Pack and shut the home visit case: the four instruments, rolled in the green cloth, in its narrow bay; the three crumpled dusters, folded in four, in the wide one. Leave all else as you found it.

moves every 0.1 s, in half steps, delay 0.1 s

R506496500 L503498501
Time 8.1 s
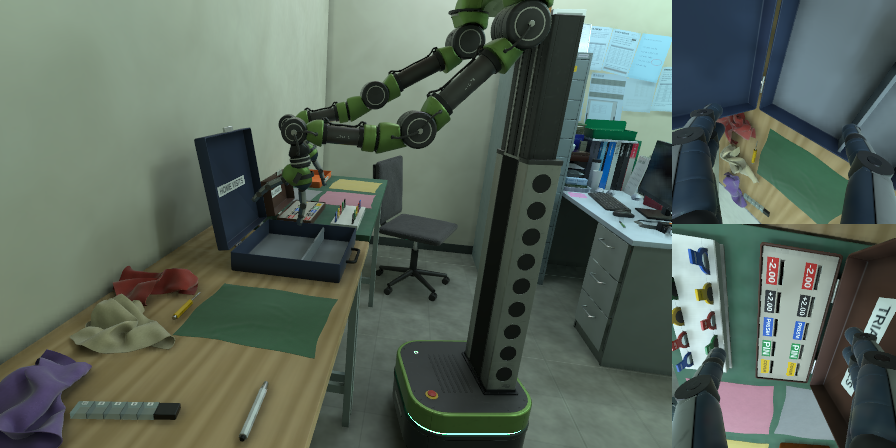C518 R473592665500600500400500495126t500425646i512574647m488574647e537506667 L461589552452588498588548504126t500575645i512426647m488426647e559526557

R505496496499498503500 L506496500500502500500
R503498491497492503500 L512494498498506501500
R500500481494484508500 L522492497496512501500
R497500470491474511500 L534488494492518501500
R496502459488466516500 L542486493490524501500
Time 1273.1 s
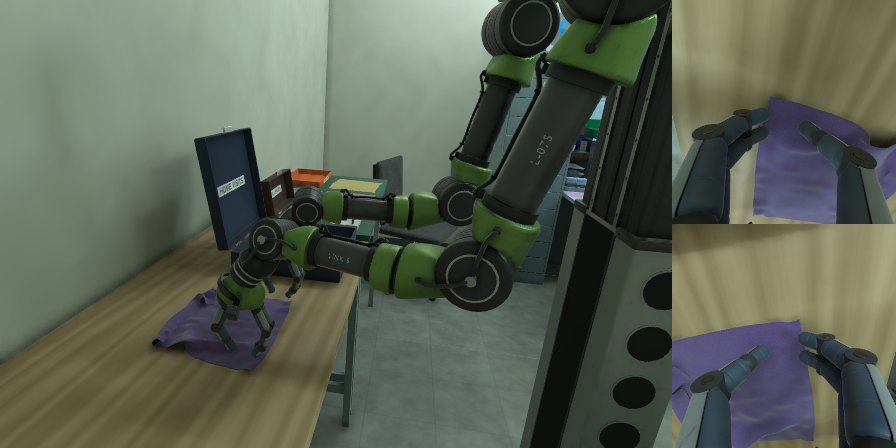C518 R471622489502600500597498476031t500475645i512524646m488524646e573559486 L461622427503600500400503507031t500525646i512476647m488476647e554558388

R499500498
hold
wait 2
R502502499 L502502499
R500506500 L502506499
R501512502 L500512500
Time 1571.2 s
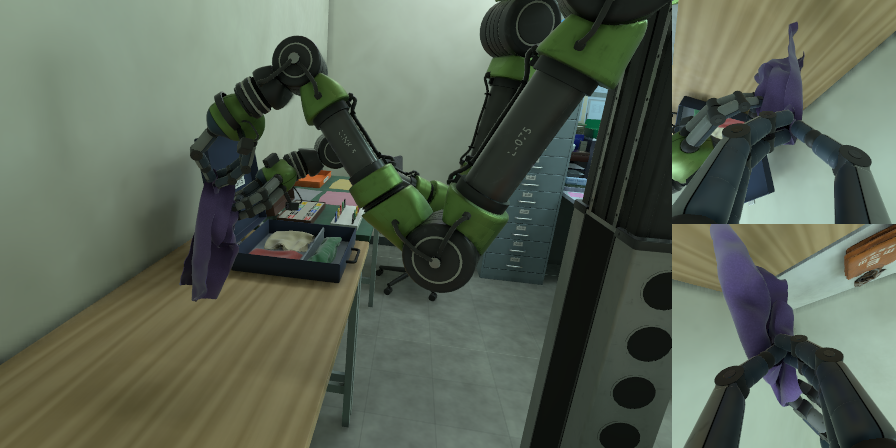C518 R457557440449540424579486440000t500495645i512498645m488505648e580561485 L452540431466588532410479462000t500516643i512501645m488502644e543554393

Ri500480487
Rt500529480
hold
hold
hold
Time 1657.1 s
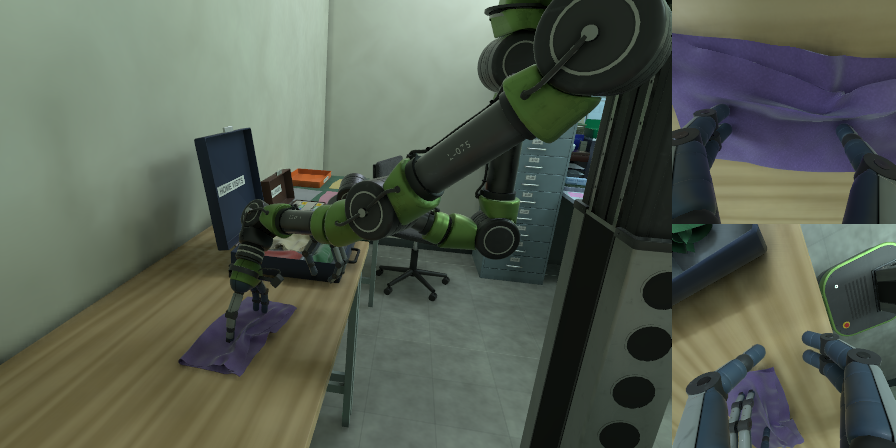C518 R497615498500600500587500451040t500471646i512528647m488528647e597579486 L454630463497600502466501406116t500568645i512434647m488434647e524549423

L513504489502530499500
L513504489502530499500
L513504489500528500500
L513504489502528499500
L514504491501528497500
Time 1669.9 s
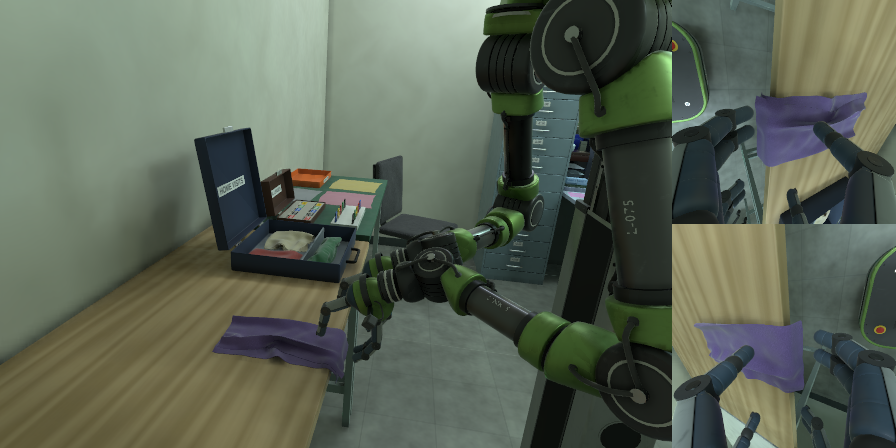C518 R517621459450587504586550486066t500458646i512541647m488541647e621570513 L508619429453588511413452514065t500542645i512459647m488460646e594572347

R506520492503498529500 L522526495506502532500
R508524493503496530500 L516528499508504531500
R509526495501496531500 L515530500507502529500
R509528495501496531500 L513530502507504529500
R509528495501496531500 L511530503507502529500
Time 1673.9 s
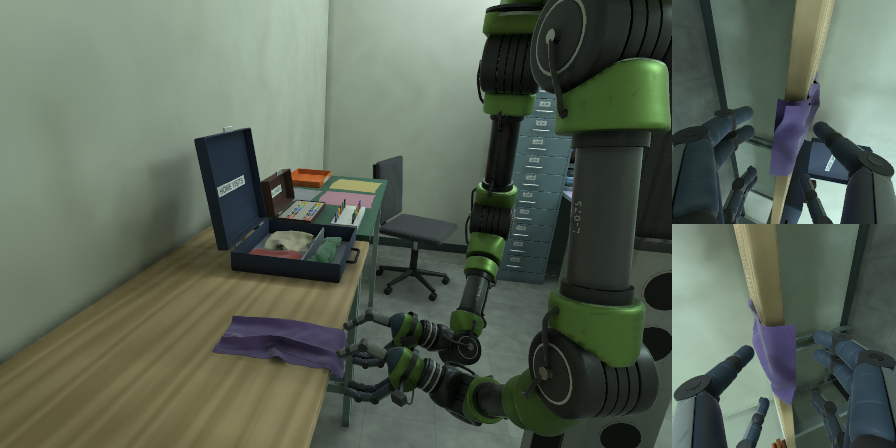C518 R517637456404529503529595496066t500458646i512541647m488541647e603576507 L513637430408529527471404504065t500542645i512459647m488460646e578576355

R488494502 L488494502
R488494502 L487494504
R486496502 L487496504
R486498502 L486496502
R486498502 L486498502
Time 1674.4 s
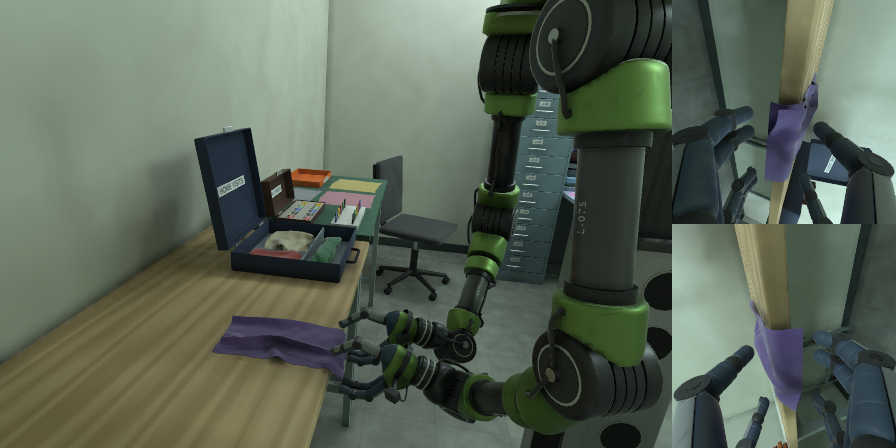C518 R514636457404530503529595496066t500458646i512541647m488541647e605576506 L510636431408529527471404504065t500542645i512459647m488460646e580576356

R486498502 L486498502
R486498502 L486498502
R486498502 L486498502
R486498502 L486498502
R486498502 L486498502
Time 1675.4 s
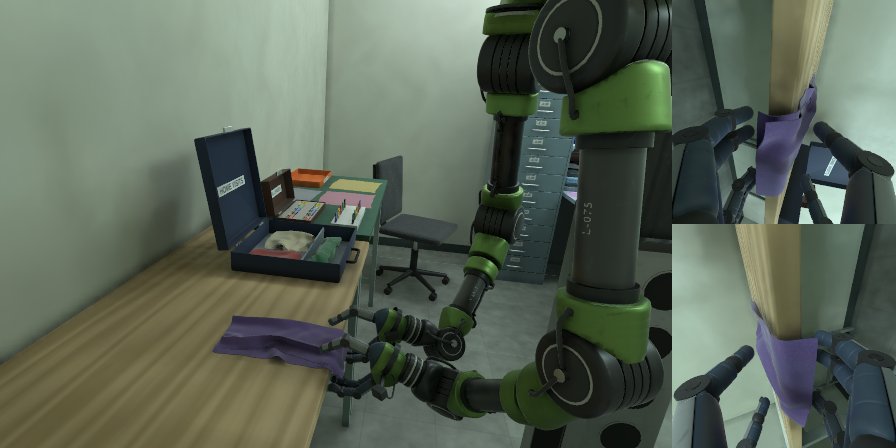C518 R508635457405530503529595496066t500458646i512541647m488541647e606576503 L504636432408529527471404504065t500542645i512459647m488460646e582576358

R498490501 L498490501
R500488500 L500490500
R502488499 L502488499
R504490499 L504490499
R506492498 L506490498
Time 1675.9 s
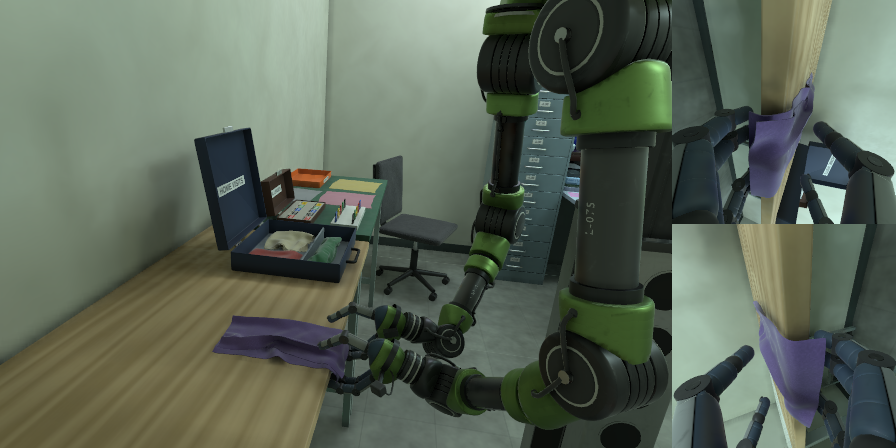C518 R508633458404530503529595496066t500458646i512541647m488541647e607576504 L504634432408529527471404504065t500542645i512459647m488460646e583576357

R508492499 L508492498
R510492499 L510492499
R512492498 L510492499
R510492497 L510492499
R510490497 L510492499
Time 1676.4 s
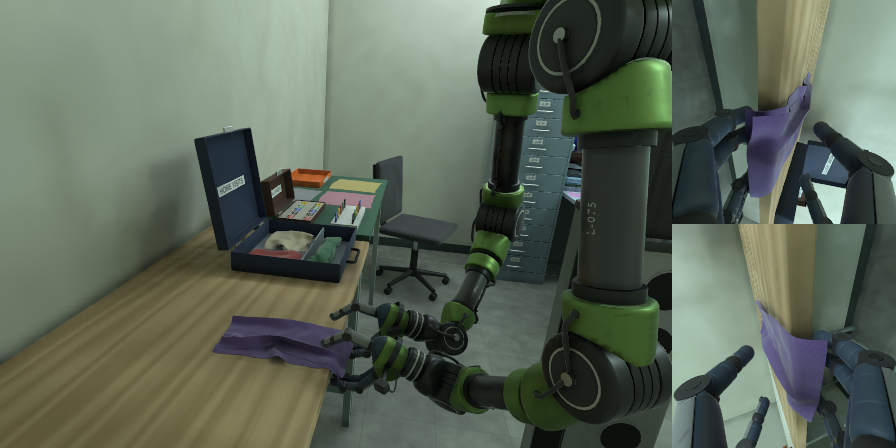C518 R509632457404529503529595496066t500458646i512541647m488541647e608576506 L505632432408529527471404504065t500542645i512459647m488460646e583576355

R508490499 L508490499
R508490499 L508490499
R508492499 L508490498
R506492500 L506492498
hold
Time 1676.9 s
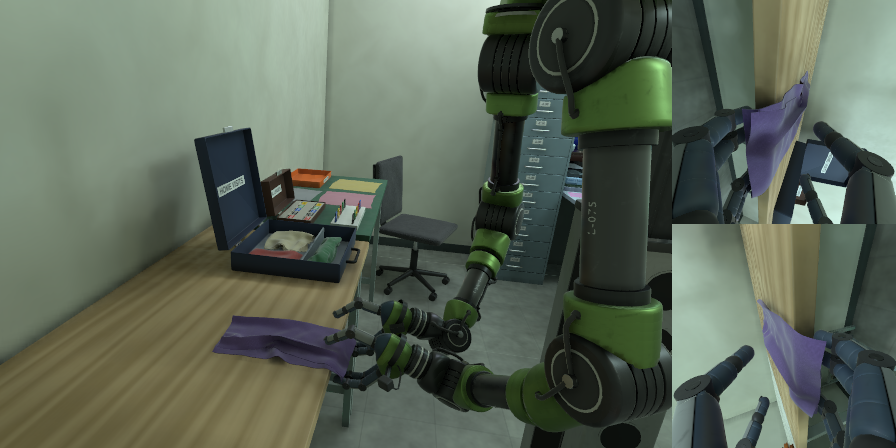C518 R511630457404529503529595496066t500458646i512541647m488541647e608575508 L507630431408529527471404504065t500542645i512459647m488460646e583575353

hold
hold
Rt500502500i500498500m500498500 L502500499t500497500i500503500m500503500
R502500499t500505500i500495500m500495500 L502502499t500495500i500505500m500505500
R502502499 Lt500495500
Rt500505500i500495500m500495500 L502502499t500495500i500505500m500505500
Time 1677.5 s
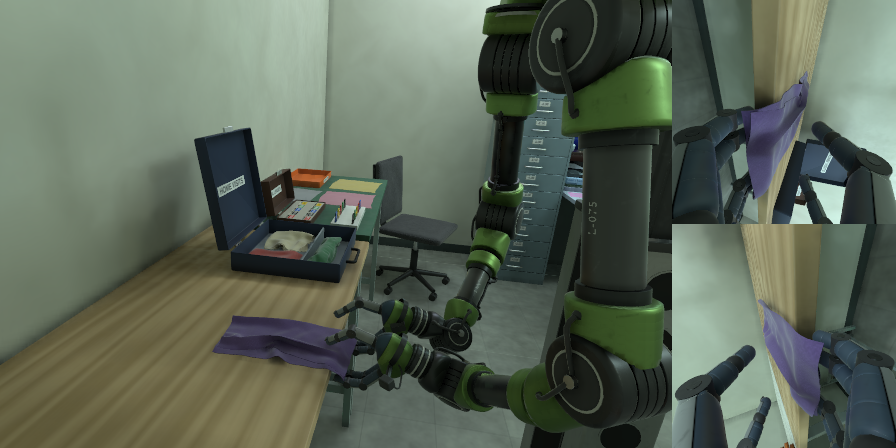C518 R511630457404529503529596496061t500460646i512538647m488538647e608575508 L507630431408529527471404504059t500539645i512461647m488462646e583575352

R502502499t500505500i500495500m500495500 L503502501t500495500i500505500m500505500
R502502499t500505500i500495500m500495500 Lt500495500i500505500m500505500
R502504499t500505500i500495500m500495500 L502504499t500495500i500505500m500505500
Rt500505500i500495500m500495500 Lt500495500i500505500m500505500
Rt500505500i500495500m500495500 L504504499t500495500i500505500m500505500
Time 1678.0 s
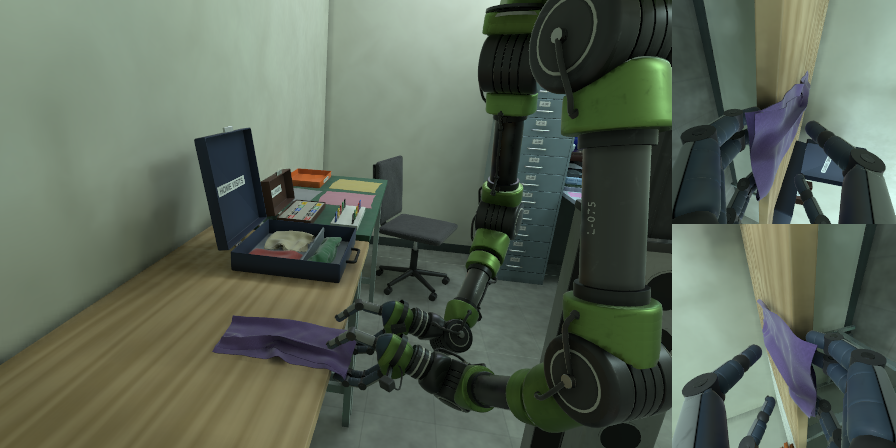C518 R512630457404529503529596496047t500467646i512532647m488532647e608575508 L507631431408529527471404504046t500532645i512468647m488469646e582575353

R502502499t500505500i500494500m500495500 Lt500495500i500505500m500505500
R502502499t500505500i500494500m500494500 Lt500495500i500505500m500505500
R502502499t500505500i500494500m500494500 L502502499t500495500i500505500m500505500
R502502499t500505500i500494500m500495500 L502502499t500495500i500505500m500504500
R502502499t500505500i500494500m500494500 L502504499t500495500i500505500m500504500
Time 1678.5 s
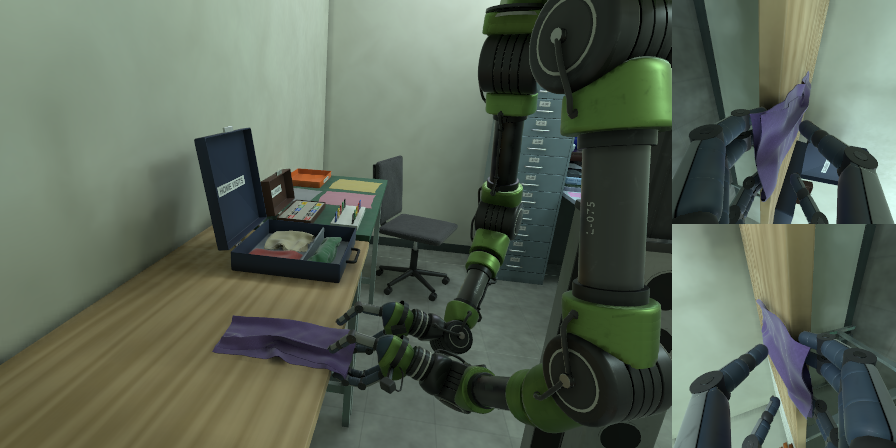C518 R512631457404529503529596496032t500474646i512524647m488524647e608575508 L508631431408529527471404504032t500525645i512475647m488476646e582575353

R502504499t500505500i500494500m500494500 Lt500495500i500505500m500504500
Rt500505500i500494500m500494500 L502502499t500495500i500505500m500504500
Rt500505500i500494500m500494500 L502502499t500495500i500505500m500504500
R502502499t500505500i500494500m500494500 L502502499t500495500i500505500m500504500
Rt500505500i500493500m500494500 Lt500495500i500505500m500504500
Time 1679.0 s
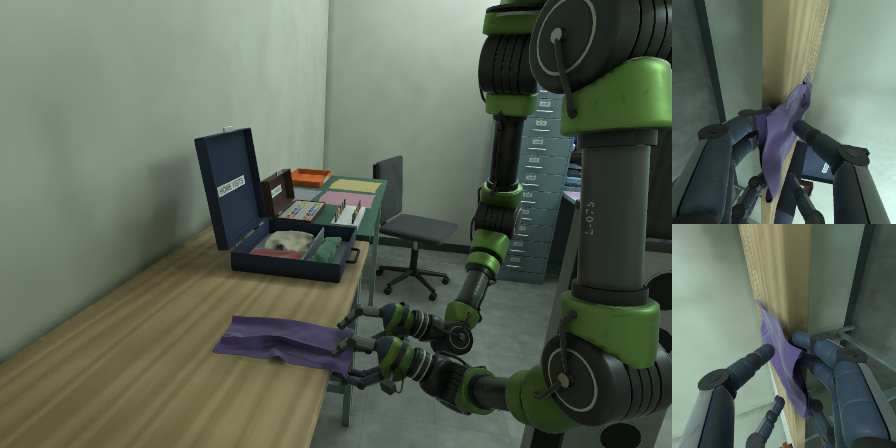C518 R512632457405530503529595495018t500482646i512517647m488516647e607575508 L508632431408529527471404504019t500517645i512482647m488481646e582575353

Rt500505500i500493499m500494500 Lt500495500i500505500m500504500
Rt500505500i500492499m500494500 Lt500495500i500505500m500504500
Rt500505500i500492499m500494500 Lt500495500i500505500m500504500
Rt500505500i500492499m500494500 Lt500495500i500505500m500504500
Rt500506500i500492499m500494500 Lt500495500i500506500m500504500
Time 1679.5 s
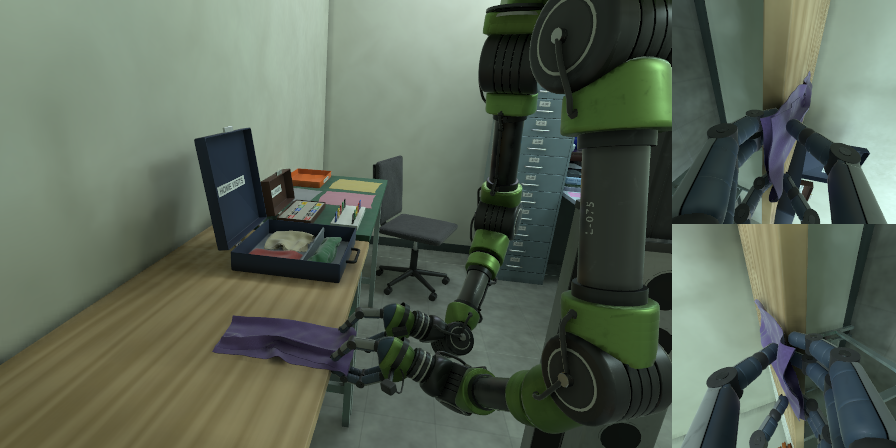C518 R512632457405530503530595496005t500489646i512513648m488508647e607575508 L508632431408529527471404504005t500510645i512489647m488487646e582575353

Rt500506499i500491498m500494499 Lt500495500i500506500m500505500
Rt500506499i500490498m500494499 Lt500495500i500506500m500505500
Rt500505499i500489498 Lt500494499i500507499m500505500
Rt500502499m500496498 Lt500498499i500508499m500506500
Ri500489498 Li500504498m500507499
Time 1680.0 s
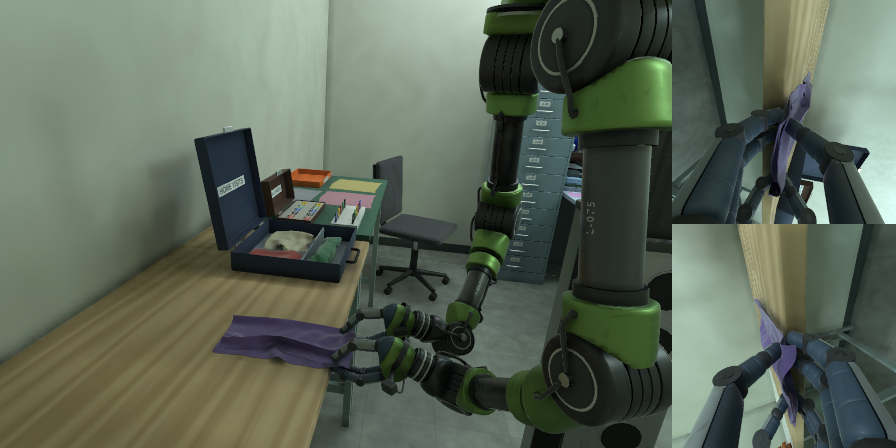C518 R513632457405530503530595496000t500491647i512512649m488506649e607575508 L508632431408529527471404504000t500508647i512492648m488490648e582575353

Rt500509496i500489495m500491496 Lm500508499
Rt500520490i500480490m500482492 Lm500508499
Rt500530481i500472484m500474486 Lt500489495i500509496m500507496
Rt500531479i500473485m500472484 Lt500478489i500518492m500515492
Lt500468480i500527486m500523486
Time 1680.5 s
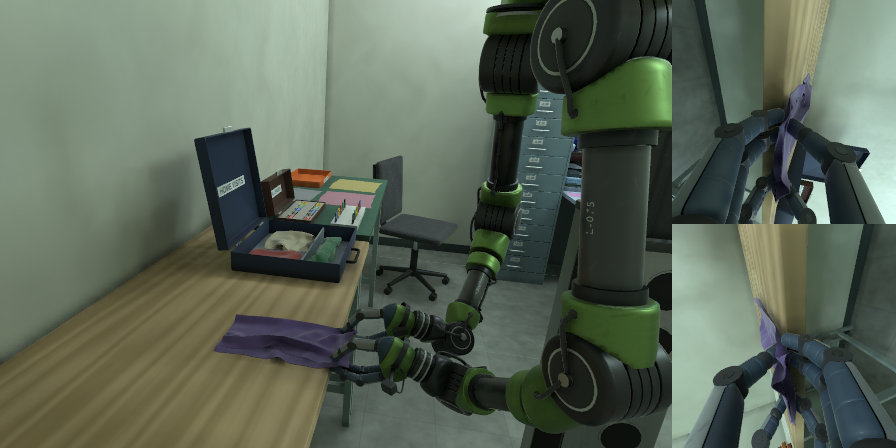C518 R513632457405530503530595495000t500494645i512505646m488506648e607575508 L508632431408529527471404504000t500510647i512492648m488494648e582575353

R498500501501500502500i500477487 Lt500466478i500529484m500525485
Lt500467478
hold
hold
hold
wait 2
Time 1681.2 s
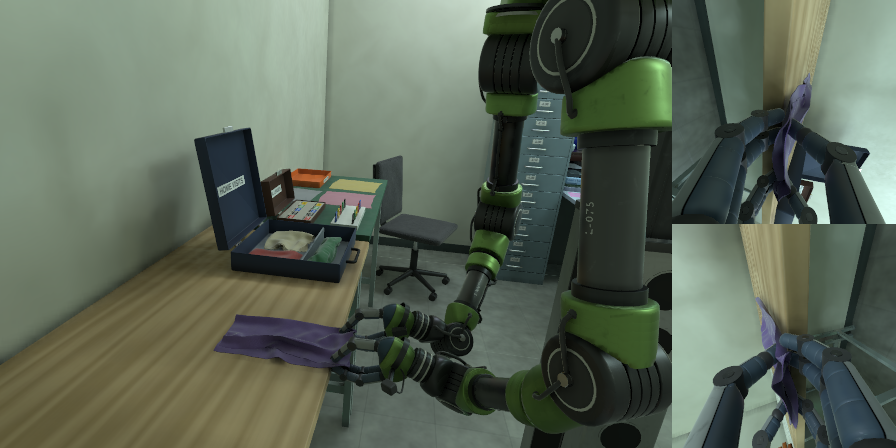C518 R512632457404529503529596496000t500494645i512504646m488506648e607575507 L508632431408529527471404504000t500509646i512492648m488494647e582575353

hold
hold
hold
hold
Lt500468479
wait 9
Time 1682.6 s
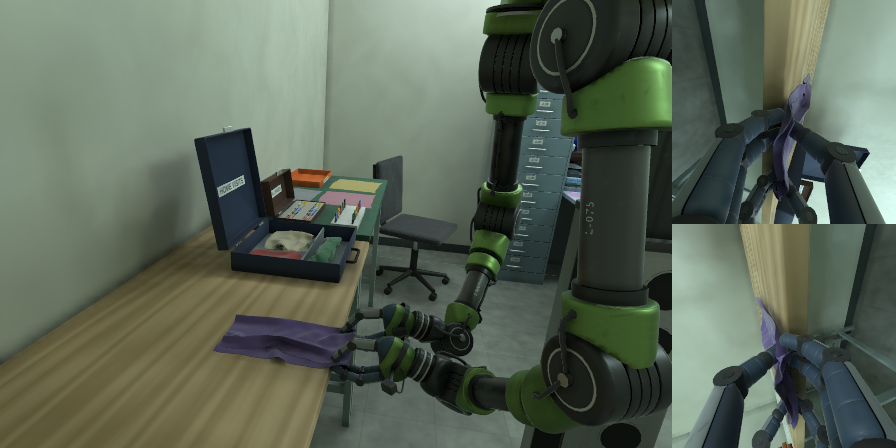C518 R512632457404529503529596496000t500494645i512504646m488506648e607575507 L508632431408529527471404504000t500508646i512493647m488495647e582575353

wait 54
R501498502 L500500500
R501496502 L500498500
R501494502 L500494500
R502490499t500528482i500479488m500474485 L502490499
R504486499t500523487i500483492m500478489 L502486499i500528485
R504482499499500498500t500517491i500488494m500483492 L504482499499500498500
R501478502t500520489i500486493m500481491 L501478497499500496500
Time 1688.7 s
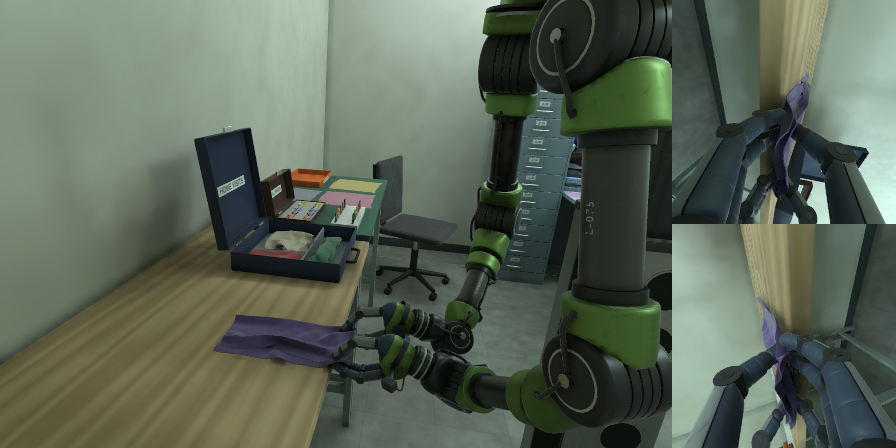C518 R512630457404529503529596496000t500494645i512504646m488506648e607575508 L508631431408529527471404504000t500508646i512494647m488494647e582575352

R499474503498500494500t500523487i500483491m500478489 L497474499498500494500
R494468502498500492500t500526485i500481490m500476488 L494468500499500492500
R492462502499500490500t500528482i500479488m500474485 L491464499499500490500
R488460502499500490500t500530480i500477487m500472484 L489460499499500490500
R486458502498500488500 L487458500498500488500
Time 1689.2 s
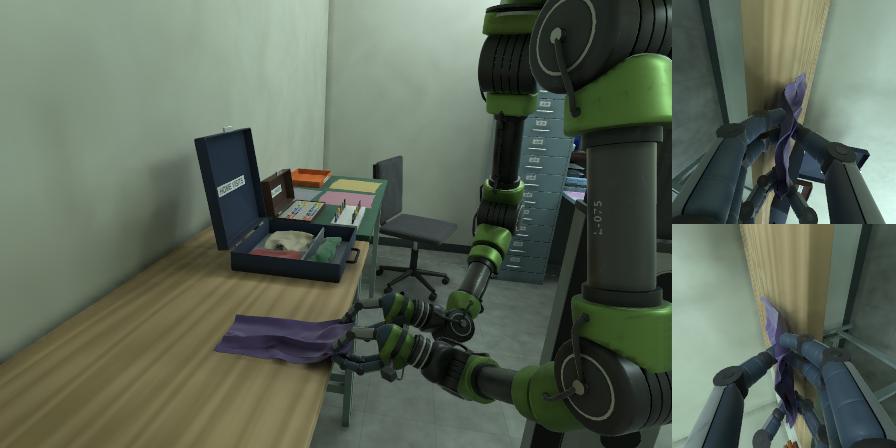C518 R511625457406533503533594495000t500494645i512504646m488506648e610574512 L508626431410534527467406505000t500508646i512494647m488494647e583574348

R485458505498500486500 L484458501498500486500
R484458503497500484500 L484458501497500484500
R489468504 L488468502
hold
R499492503499500498500
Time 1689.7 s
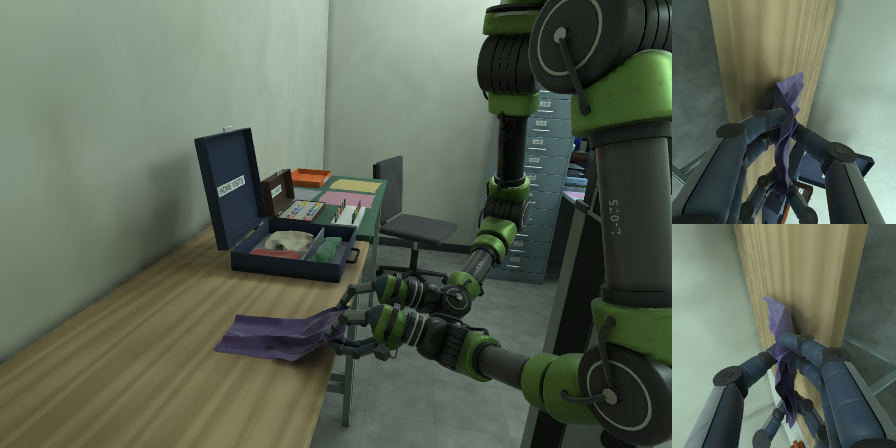C518 R508618457409542502542591494000t500494645i512504646m488506648e615572514 L505618432413542526458410506000t500508646i512494647m488494647e588572344

hold
L499500498
hold
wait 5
R490486501499502492500 L490486501499500490500
R480470502496502482500 L480470504496500482500
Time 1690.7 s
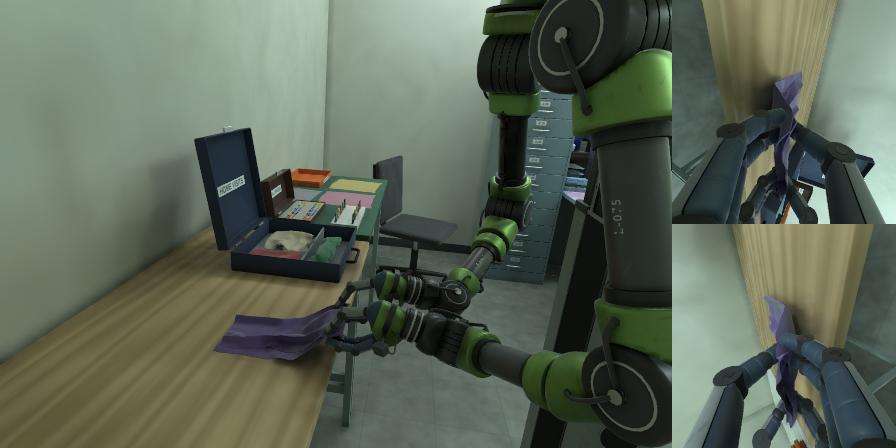C518 R508617457410543502543590493000t500494645i512504646m488506648e616571515 L504617432414543527457410507000t500508646i512494647m488494647e588572344

R470456505496502474500 L470456505496498474500
R468450506495500470500 L468450504495500472500
R466448506495500470500 L466450505495500470500
R466448506495500470500 L466448505495500470500
R464448507495500470500 L464448505497500470500
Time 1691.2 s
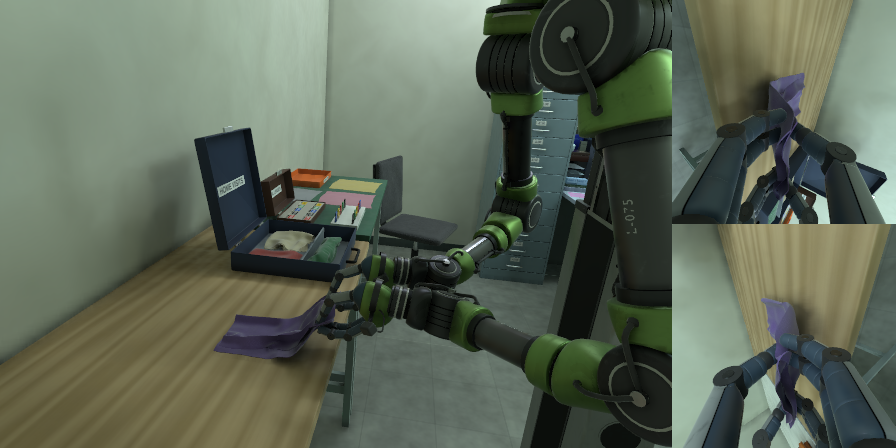C518 R503610458418557501556582491000t500494645i512504646m488506648e620571512 L499610433422557525443418509000t500508646i512494647m488495647e593571345

R463448508495500470500 L461448504497500470500
R460448506495498470500 L461448504497500470500
R460448506495500472500 L459448504495500472500
R458450507495500472500 L458450505495500472500
R456452508495500472500 L456452506495500472500
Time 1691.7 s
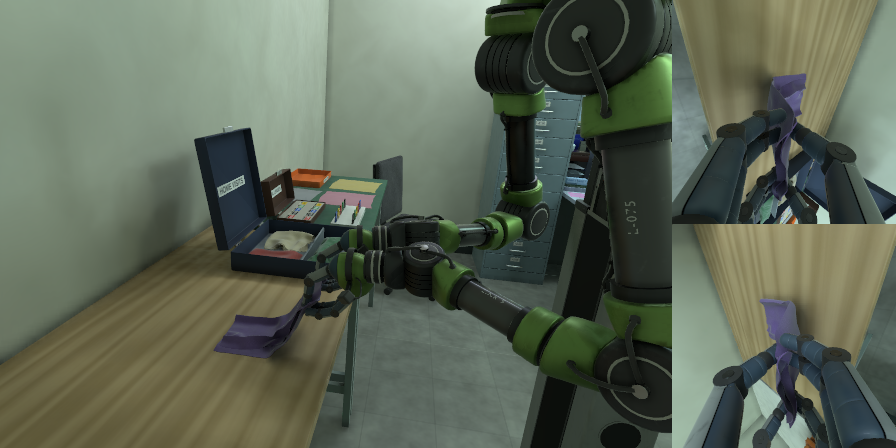C518 R496600459431573499572568488000t500494645i512504646m488506648e620573504 L492601434435573523427432511000t500507645i512494647m488495647e595573353

R456452508495500470500 L456454506495500470500
R456454508495498470500 L456454506495502470500
R456452508497498470500 L456454506495502470500
R456454508497498471500 L456454506495502470500
R458454507497500471500 L458456507495500472500
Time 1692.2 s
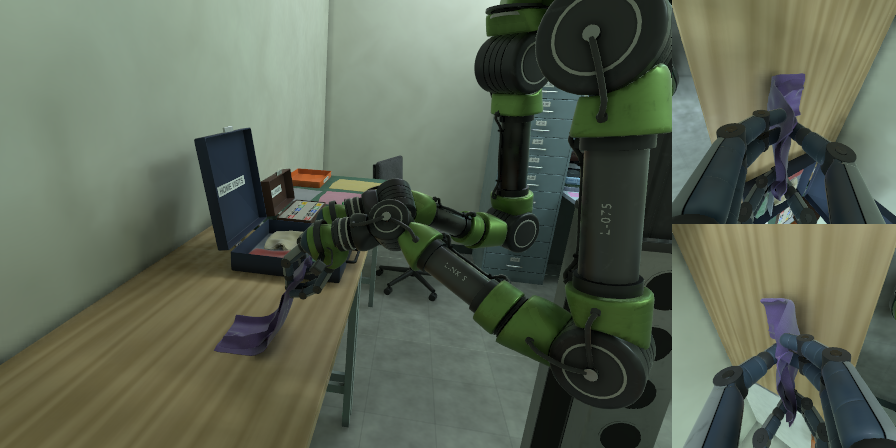C518 R487592460447585496584552486000t500494645i512504646m488506648e608577493 L483592435451585521415448513000t500507645i512494647m488495647e587577366

R459456509495500472500 L458456507495500472500
R461456508495500472500 L460458506496500474500
R461458508496500474500 L459458504494500475500
R460458506497500476500 L459460504494500475500
R462460506497500476500 L461460504494500475500
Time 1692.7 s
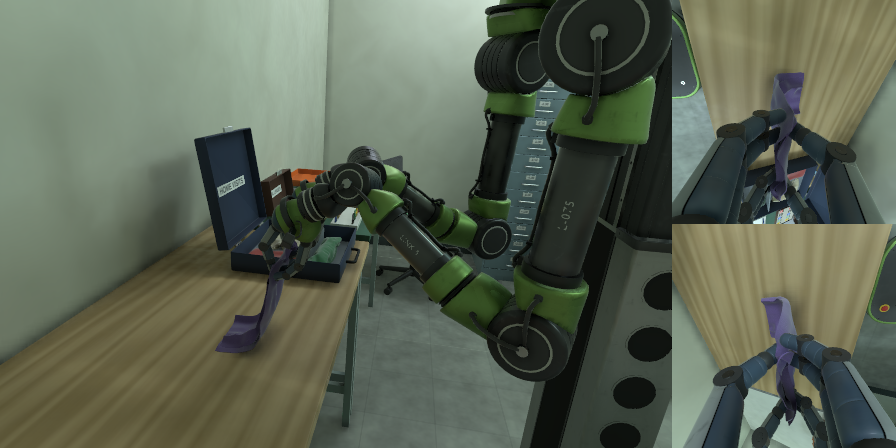C518 R479584462464593493593534485000t500494645i512504646m488506648e588579485 L475584437468593518407466514000t500507645i512494647m488495647e571579380

R464462507497500478500 L463462503497500476500
R468466506498500480500 L468466504498500480500
R477474505499500484500 L475474502498500486500
R485480505 L484480501497500490500
R492488502500500494500 L494488500498500494500
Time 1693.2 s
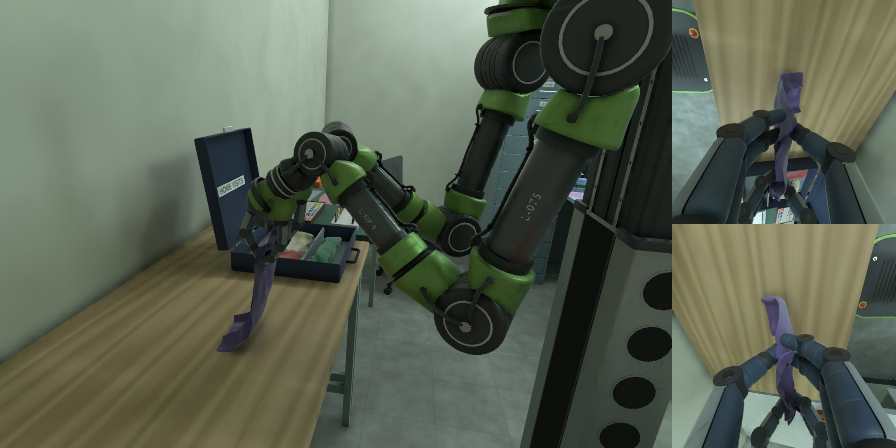C518 R472577463478597491597520485000t500494645i512504646m488506648e570576481 L468578438483597516403481515000t500507645i512494647m488495647e555576389

R499492503
hold
hold
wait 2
L499498498
R503492501e500492500 L501490497e498490501
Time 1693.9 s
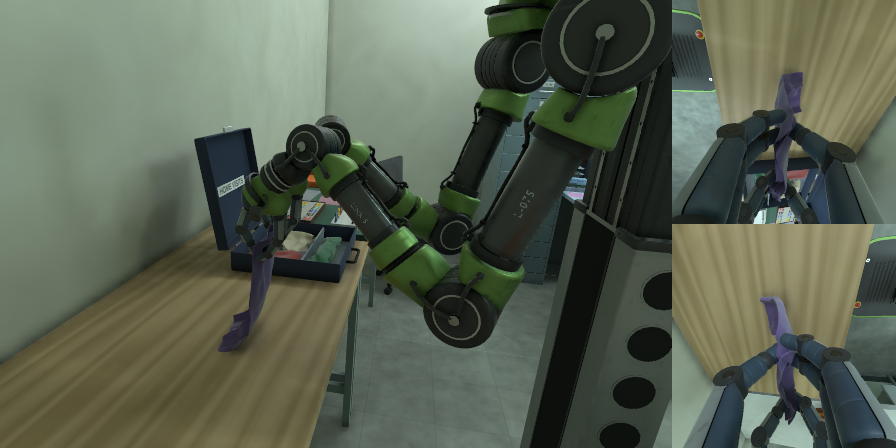C518 R471576463481598491597517485000t500494645i512504646m488506648e567575481 L467576438486598515403483516000t500507645i512494647m488495647e553575391

R503476501e500478500 L501476497e498478501
R503458501e498460501 L501458497e498460501
R503442501e496448499 L501442497e494448502
R503432501e491442499 L501432497e491442505
R503434501e493442498 L501434497e493442504
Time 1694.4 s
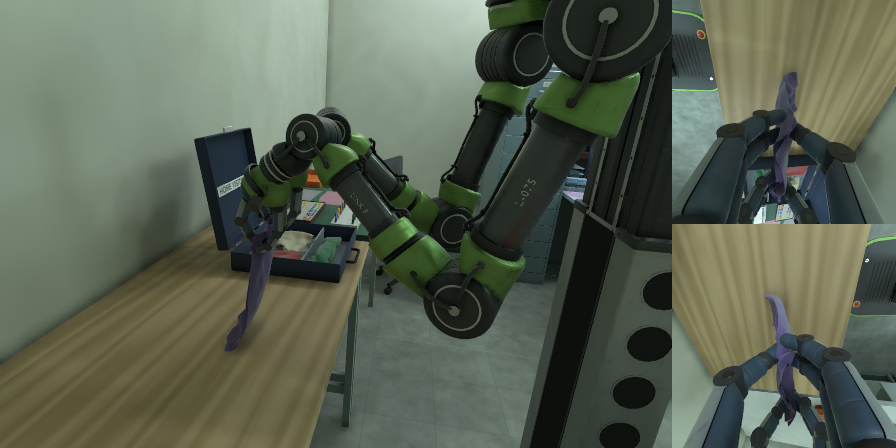C518 R471570463481598491597517485000t500494645i512504646m488506648e566570481 L467571438486598515403483516000t500507645i512494647m488495647e552570391

R503438501e496444499 L501440497e496444501
R503444501e498444501 L501446497e498444501
R503444501e500444500 L501444497e498444501
R503444501e500444500 L501446497e500444500
R503442501e500444500 L501444497e498444501
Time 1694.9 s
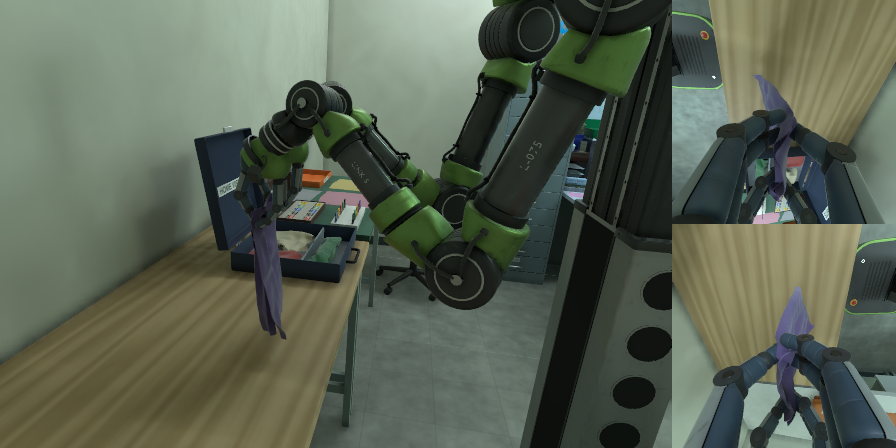C518 R471558463481598491597517485000t500494645i512504646m488506648e566559480 L467559438486598515403483516000t500507645i512494647m488495647e552559391

R503446501e500444500 L502446499e500444500
R503454501e505446503 L502454499e503446497
R501470502e507460502 L502470499e505460496
L503486497
hold
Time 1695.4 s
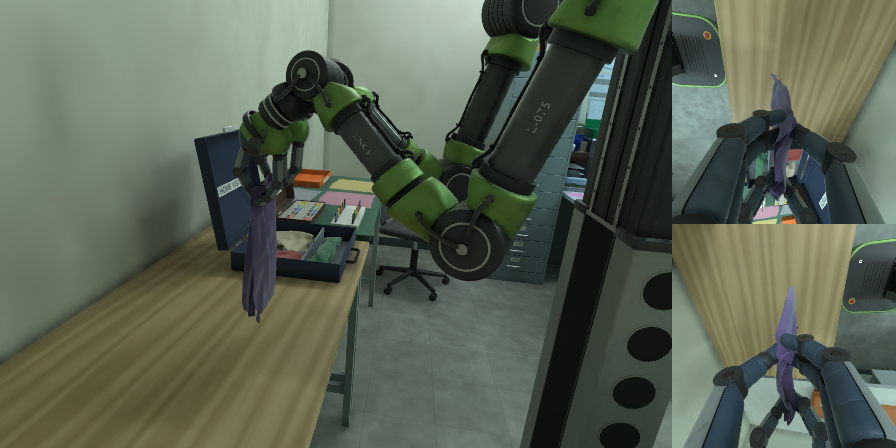C518 R471548463481598491597517485000t500494645i512504646m488506648e566548481 L467549438485598515403483516000t500507645i512494647m488495647e552548391

hold
hold
hold
hold
hold
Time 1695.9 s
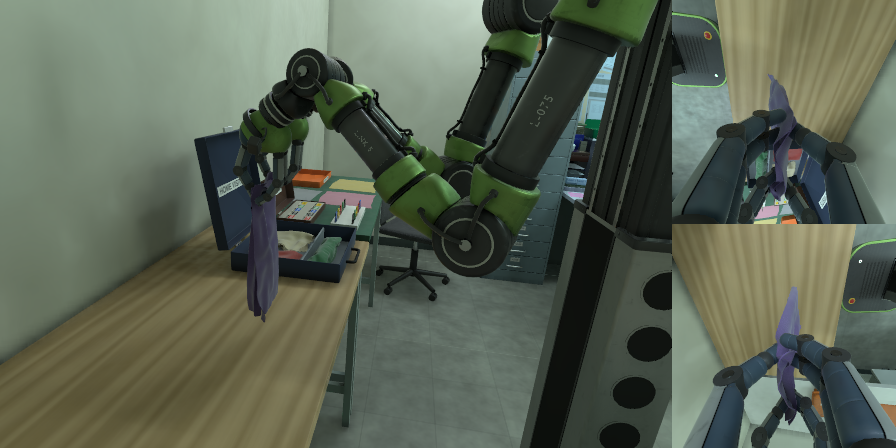C518 R471548463481598491597517485000t500494645i512504646m488506648e567547481 L467549438486598515403483516000t500507645i512494647m488495647e553547391

hold
hold
hold
hold
hold
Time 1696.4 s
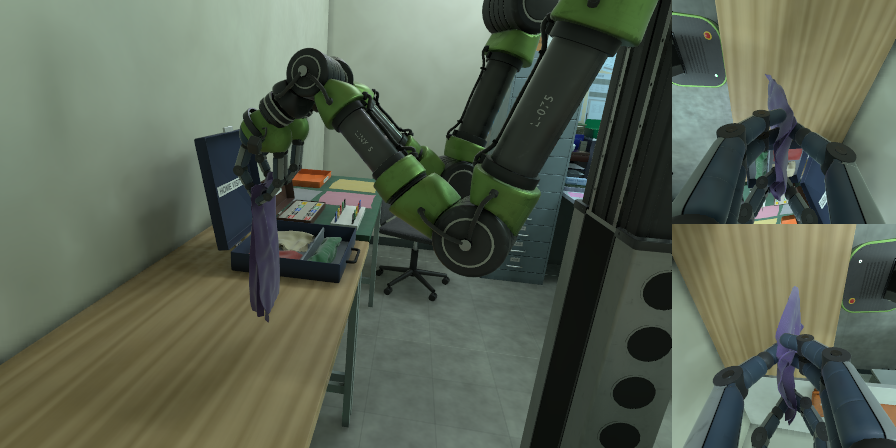C518 R471548463481598491597517485000t500494645i512504646m488506648e567547481 L467548438486598515403483516000t500507645i512494647m488495647e553547391

hold
hold
hold
hold
hold
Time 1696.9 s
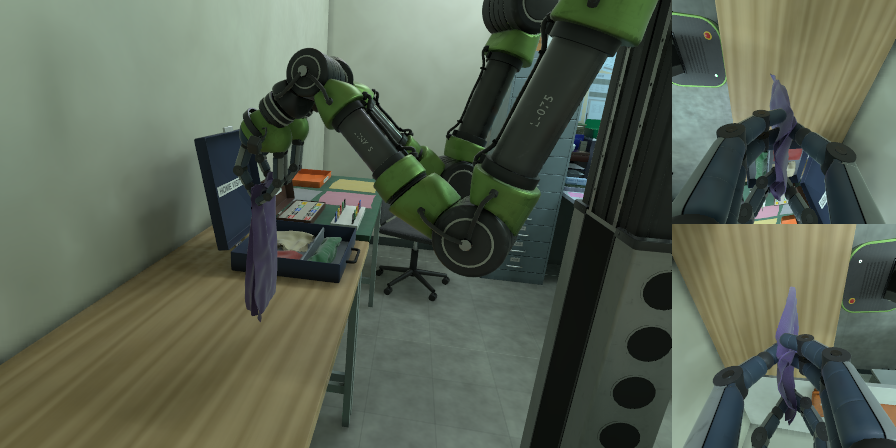C518 R471548463481598491597517485000t500494645i512504646m488506648e567547481 L467548438486598515403483516000t500507645i512494647m488495647e553547391

hold
hold
hold
hold
hold
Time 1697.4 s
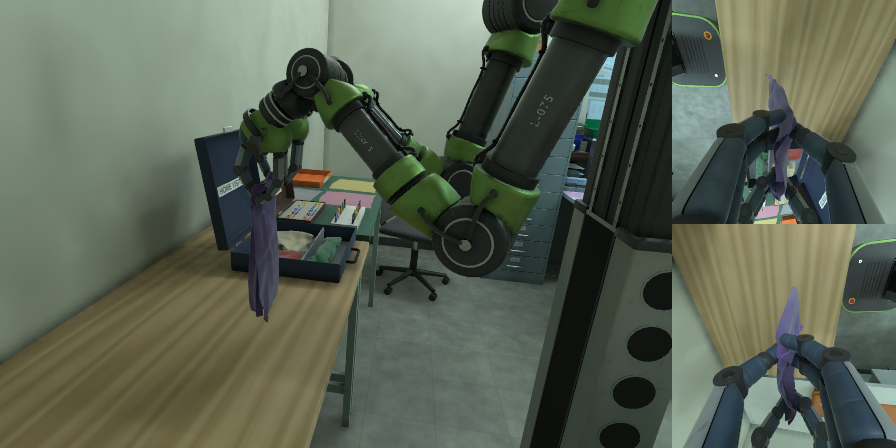C518 R471548463481598491597517485000t500494645i512504646m488506648e567547481 L467548438486598515403483516000t500507645i512494647m488495647e553547391

hold
hold
hold
hold
hold
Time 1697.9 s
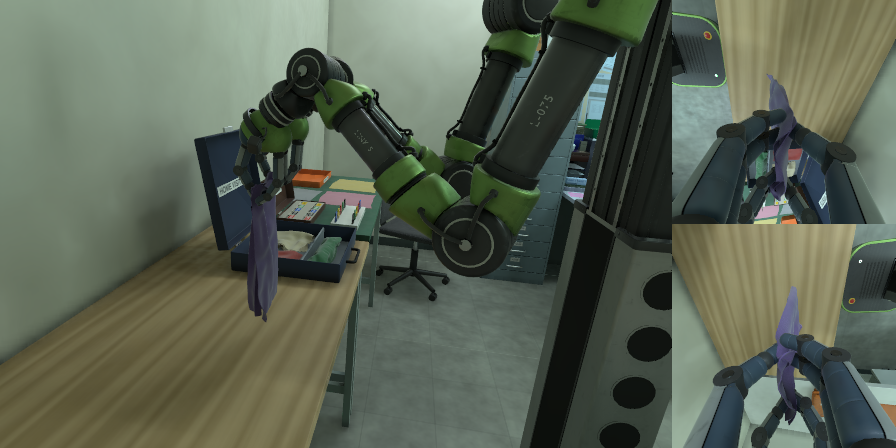C518 R471548463481598491597517485000t500494645i512504646m488506648e567547481 L467548438486598515403483516000t500507645i512494647m488495647e553547391

hold
hold
hold
hold
hold
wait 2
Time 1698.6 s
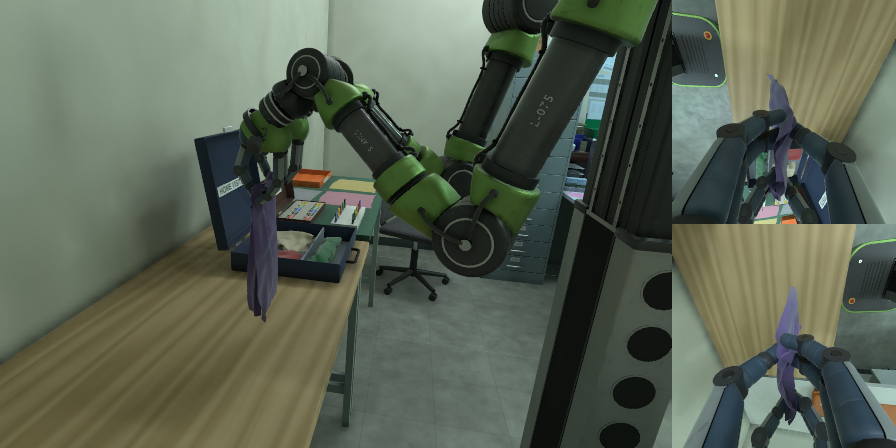C518 R471548463481598491597517485000t500494645i512504646m488506648e567547481 L467548438486598515403483516000t500507645i512494647m488495647e553547391

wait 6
B500499500
B500494500
B500485500
B501475500
B501465500
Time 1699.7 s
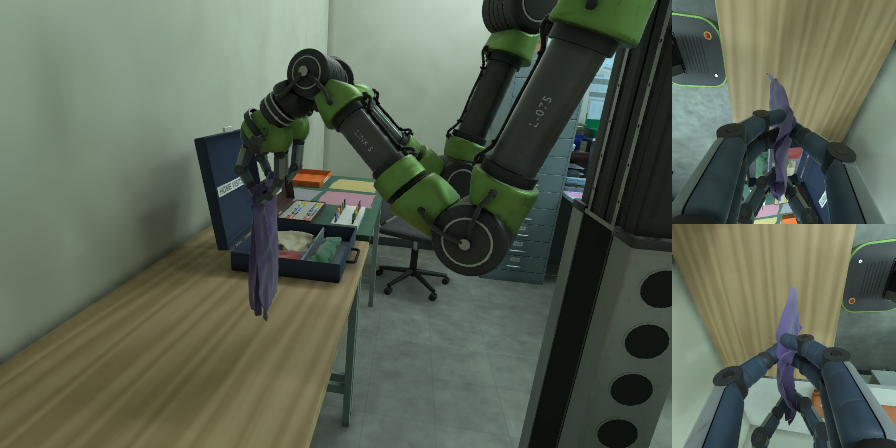C518 R471548465481598491597517485000t500494645i512504646m488506648e567547483 L467548440486598516403483515000t500507645i512494647m488495647e553547393

B501457500
B501450500
B502444500
B502439500
B502435500
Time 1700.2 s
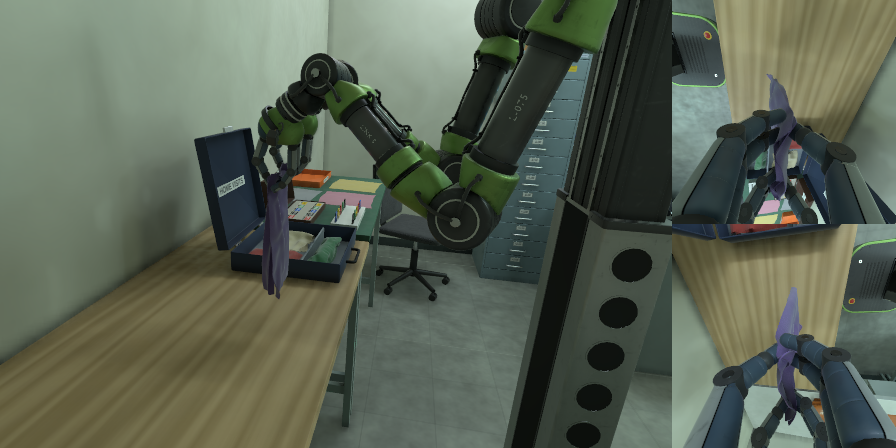C518 R475548491481598491597517485000t500494645i512504646m488506648e570547505 L471548466486598515403483516000t500507645i512494647m488495647e556547416

B502432500
B502429500
B502429500
B502430500
B502433500
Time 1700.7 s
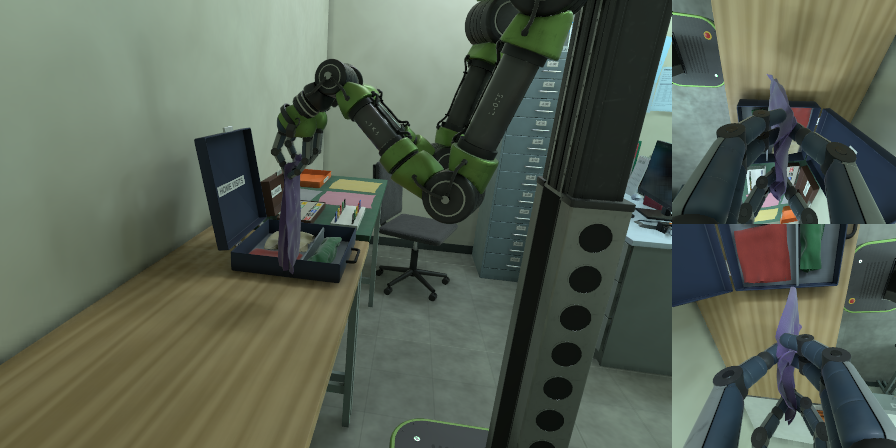C518 R479548526481598491597517485000t500494645i512504646m488506648e574547540 L475548501486598515403483515000t500507645i512494647m488495647e560547450

B502436500
B502442500
B502448500
B501455500
B501462500
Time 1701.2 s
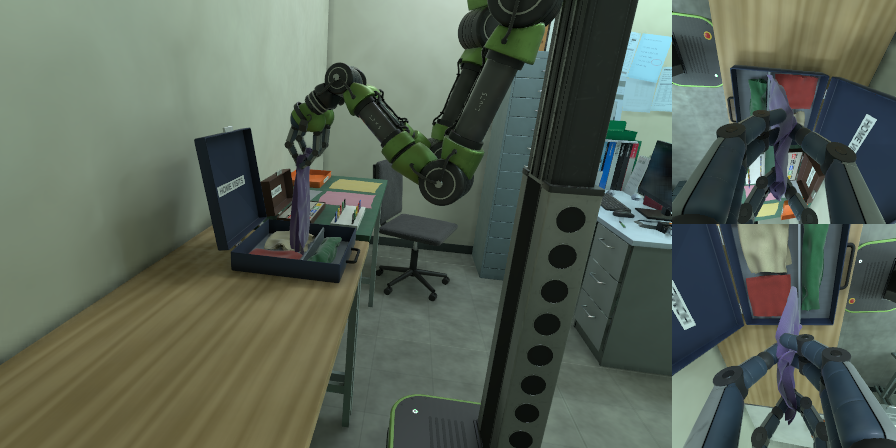C518 R483548556481598490597517485000t500494645i512504646m488506648e578547571 L479548531486598515403483516000t500507645i512494647m488495647e564547481

R503498495 B501470500
B501480500
B500489500
hold
hold
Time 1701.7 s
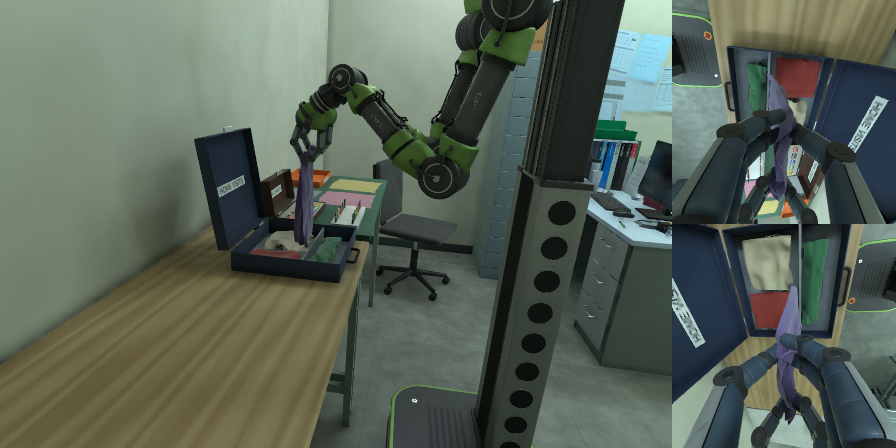C518 R485548568481598490597517485000t500494645i512504646m488506648e580547584 L481548543486598515403483516000t500507645i512494647m488495647e566547495

hold
hold
hold
R503498503 L503498503
hold
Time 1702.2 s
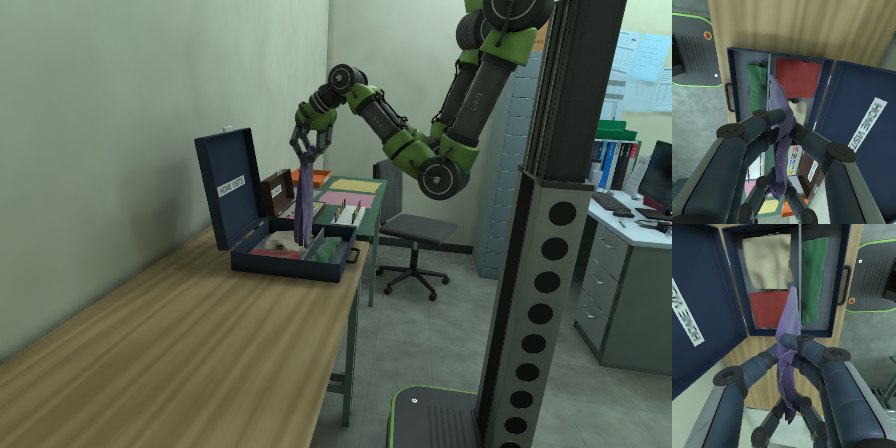C518 R485548567481598491597517485000t500494645i512504646m488506648e580547584 L481548542486598515403483515000t500507645i512494647m488495647e566547495

R502498499
hold
hold
hold
hold
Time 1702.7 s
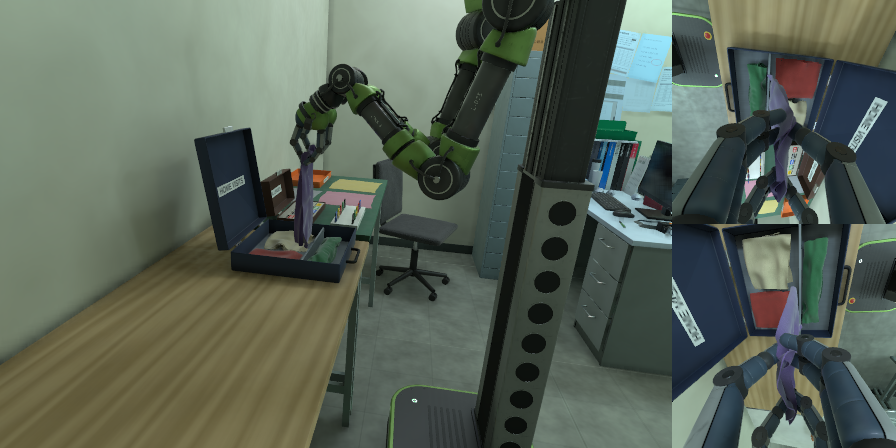C518 R484548567481598491597517485000t500494645i512504646m488506648e580547584 L481548542486598515403483515000t500507645i512494647m488495647e566547495

hold
hold
hold
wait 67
R502502499 L500502500
R498506501 L497506499
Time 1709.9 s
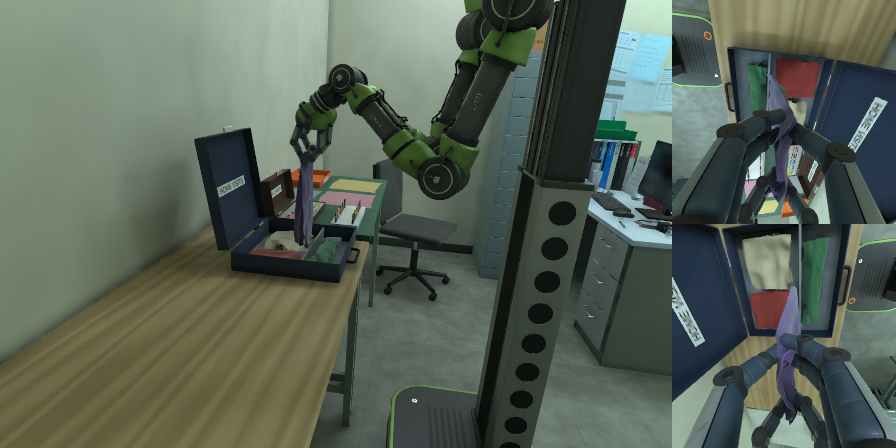C518 R484548567481598491597517485000t500494645i512504646m488506648e580547584 L481548542486598515403483515000t500507645i512494647m488495646e566547495

R494512500499500498500 L493514498499500498500
R489518499499500496500 L489520497
R484524497 L484526497499500496500
R480528498499500496500 L480530498499500496500
R480532496499500496500 L479534498498500494500
